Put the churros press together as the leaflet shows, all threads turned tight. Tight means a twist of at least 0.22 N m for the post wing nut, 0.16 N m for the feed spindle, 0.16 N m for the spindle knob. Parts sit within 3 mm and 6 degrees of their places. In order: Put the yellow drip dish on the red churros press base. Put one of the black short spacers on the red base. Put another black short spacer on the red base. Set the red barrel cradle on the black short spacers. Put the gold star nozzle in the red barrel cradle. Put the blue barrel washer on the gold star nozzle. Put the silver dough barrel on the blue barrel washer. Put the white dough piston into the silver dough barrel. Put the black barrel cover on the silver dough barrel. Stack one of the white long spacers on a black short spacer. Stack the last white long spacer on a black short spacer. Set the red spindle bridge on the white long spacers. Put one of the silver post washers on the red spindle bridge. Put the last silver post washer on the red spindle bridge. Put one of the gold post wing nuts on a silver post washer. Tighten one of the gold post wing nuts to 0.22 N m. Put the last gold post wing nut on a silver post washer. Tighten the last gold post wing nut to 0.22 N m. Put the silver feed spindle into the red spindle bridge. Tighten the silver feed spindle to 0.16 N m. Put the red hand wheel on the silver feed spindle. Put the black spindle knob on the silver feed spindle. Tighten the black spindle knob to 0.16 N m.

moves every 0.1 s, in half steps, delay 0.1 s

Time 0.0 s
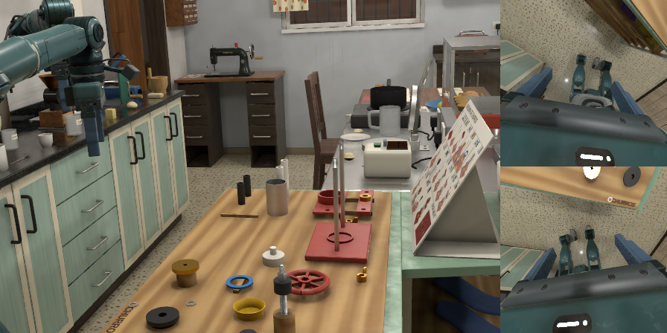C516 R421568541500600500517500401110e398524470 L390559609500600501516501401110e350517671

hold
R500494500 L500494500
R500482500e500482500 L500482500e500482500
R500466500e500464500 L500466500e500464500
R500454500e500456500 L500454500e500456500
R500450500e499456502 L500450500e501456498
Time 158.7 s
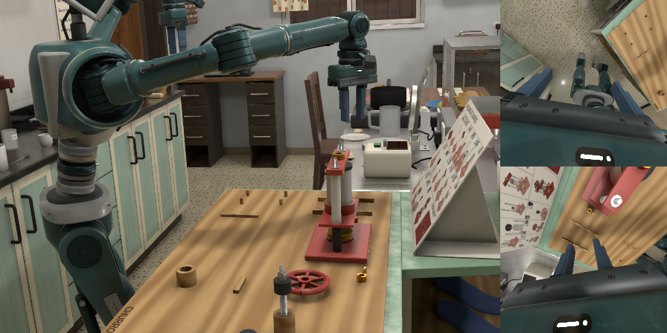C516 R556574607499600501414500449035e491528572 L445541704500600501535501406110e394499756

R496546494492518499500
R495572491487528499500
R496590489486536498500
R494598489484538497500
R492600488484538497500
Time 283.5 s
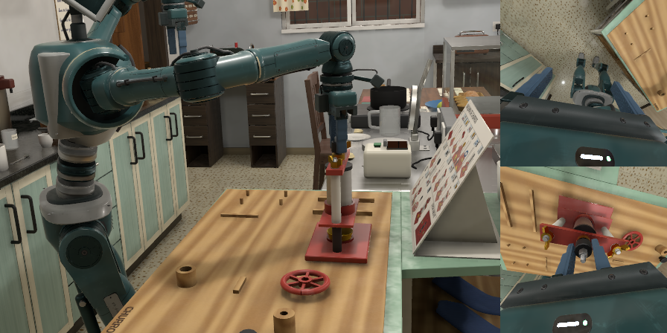C516 R543583569501600501520501402029e474536538 L445541704500600501535501406110e394499756

hold
hold
R501500498500524500500
R501500498500568500500
R501500498500598500500
R501500498500606500500
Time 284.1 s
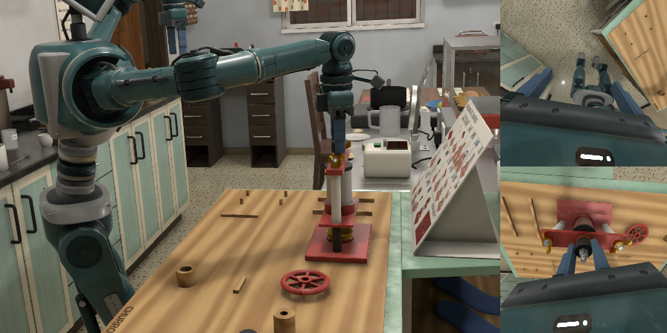C516 R543583569501600501486501401029e474536538 L445541704500600501535501406110e394499756

R501500498500608500500
R501500498500610500500e499490502
R501500498500608500500
R501500498500608500500
R501500498500610500500
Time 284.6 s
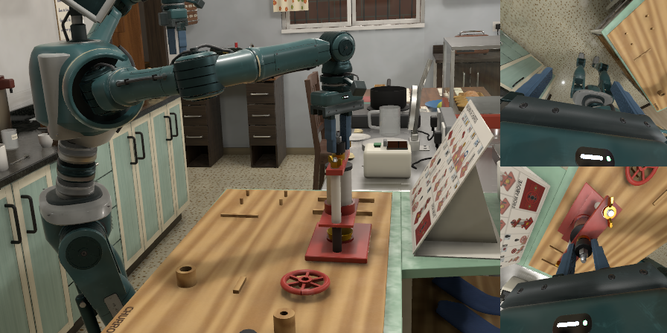C516 R543583569500600500409501459029e474536538 L445541704500600501535501406110e394500756

R501500498500608500500
R501500498500608500500
R501500498501608498500
R501500498501608498500e500492500
R501500498501608498500
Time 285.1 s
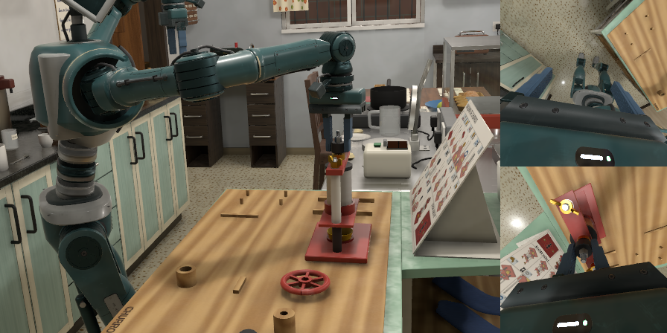C516 R543583569500600500417500556029e474535538 L445541704500600501535501406110e394499756

R501500498501608498500
R501500498501608498500
R501500498501608498500
R501500498501608498500
R501500498501608498500
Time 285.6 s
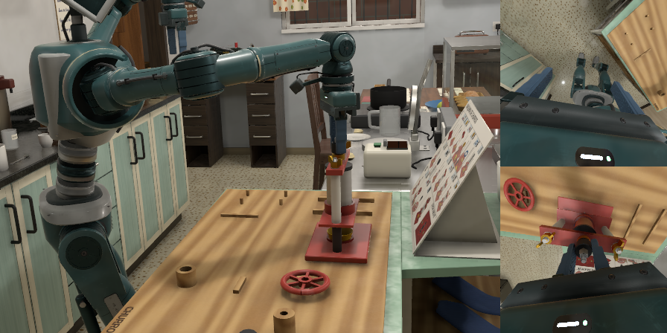C516 R543583569500600500504500600029e474535538 L445541704500600501535501406110e394499756

R501500498501608498500e500492500
R501500498501608498500
R501500498501610498500
R501500498501610498500
R501500498501608498500
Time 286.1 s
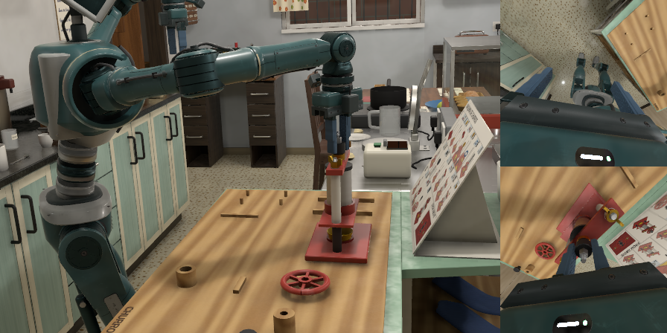C516 R543583569500600501587500549029e474535538 L445541704500600501535501406110e394499756

R501500498501610498500
R501500498500608500500e498494499
R501500498500608500500
R501500498498610499500
R501500498498584499500
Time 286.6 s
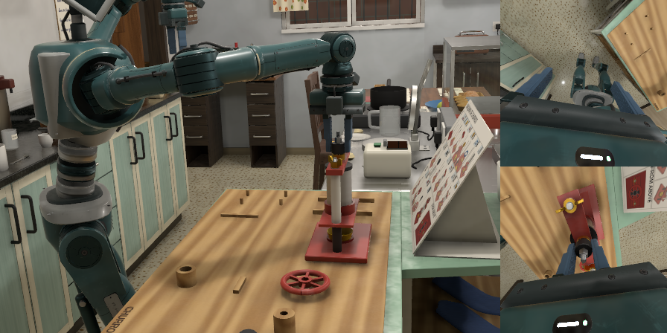C516 R543583569500600501587500451029e474534538 L445541704500600501535501406110e394499756

R501500498500540500500
hold
hold
R501500498498500499512
hold
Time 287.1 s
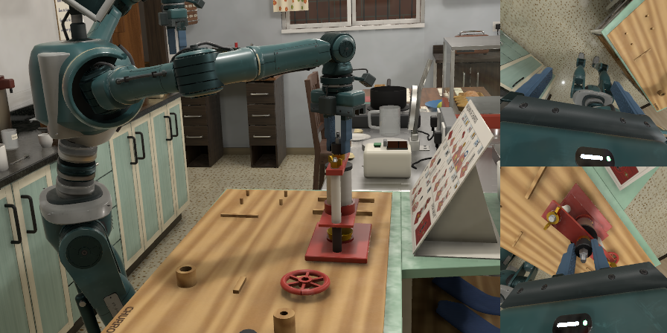C516 R543583569500600501570500429029e474534538 L445541704500600501535501406110e394499756

R501500498500498500500
hold
R499500502500492500500
R499500502500456500500
R500500500500416500500
